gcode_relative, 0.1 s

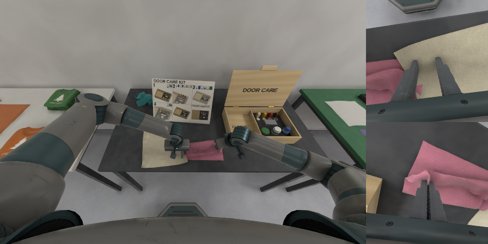R 502 -214 43, 28 15 -95, -26 96 7, 2. L 456 30 14, 0 -1 -100, 0 100 -1, 36. Base. Head 0 52. Camera 130 -2 772, 61 0 -79, 0 -100 0

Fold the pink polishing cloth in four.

T1 G91 G1 X4.5 Y-0.4 Z11.2 A-1.4 B1.8 C-1.2 S0.0
